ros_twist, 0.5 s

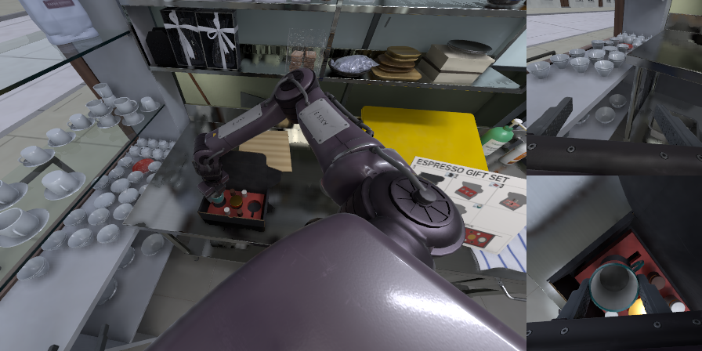R 534 -167 946, 16 2 -99, 12 -99 0, 60. L 407 373 909, 90 -33 -29, -35 -94 -4, 110. Base. Head -42 52. Camera 111 -50 1579, 45 -41 -79, -67 -74 0

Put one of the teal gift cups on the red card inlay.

right_twist: {linear: {x: -0.001, y: 0.000, z: -0.027}, angular: {x: 0.00, y: 0.00, z: 0.01}}
right_gripper: {position: 0.050}
left_twist: {linear: {x: 0.000, y: 0.000, z: 0.000}, angular: {x: 0.00, y: 0.00, z: 0.00}}
left_gripper: {position: 0.110}
cmd_vel: {linear: {x: 0.000, y: 0.000}, angular: {z: 0.000}}
head: {pan: 0.00, tilt: 0.00}
